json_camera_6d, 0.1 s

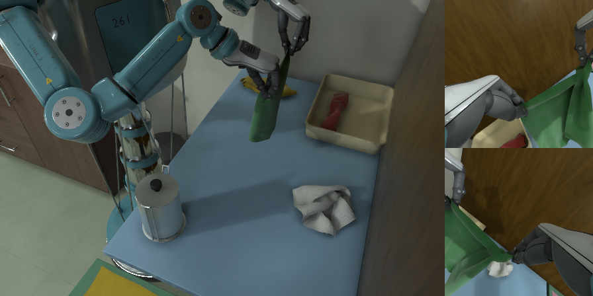R 95 -128 763, 22 59 78, 93 10 -34, 0, tips 13 46 124, 22 50 126, 4 48 126. L 179 -257 893, 1 90 44, -86 -22 47, 0, tips 16 -40 125, 22 -51 126, 6 -47 124. Base. Camera 1582, 0 -72 -70
{"right": {"position": [0.095, -0.128, 0.763], "rotation": [0.276, -0.803, 0.529, 0.935, 0.096, -0.341], "gripper": 0.000, "thumb": [0.013, 0.046, 0.124], "index": [0.022, 0.050, 0.126], "middle": [0.004, 0.048, 0.126]}, "left": {"position": [0.179, -0.257, 0.893], "rotation": [-0.517, 0.384, -0.765, -0.856, -0.221, 0.468], "gripper": 0.000, "thumb": [0.016, -0.040, 0.125], "index": [0.022, -0.051, 0.126], "middle": [0.006, -0.047, 0.124]}, "base": [0.000, 0.000, 0.000]}

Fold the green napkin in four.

{"right": {"position": [0.094, -0.126, 0.760], "rotation": [0.275, -0.801, 0.531, 0.935, 0.096, -0.340], "gripper": 0.000, "thumb": [0.018, 0.073, 0.112], "index": [0.019, 0.030, 0.115], "middle": [0.005, 0.038, 0.120]}, "left": {"position": [0.182, -0.261, 0.897], "rotation": [-0.517, 0.384, -0.765, -0.856, -0.221, 0.468], "gripper": 0.000, "thumb": [0.019, -0.070, 0.112], "index": [0.019, -0.030, 0.116], "middle": [0.005, -0.039, 0.120]}, "base": [0.000, 0.000, 0.000]}
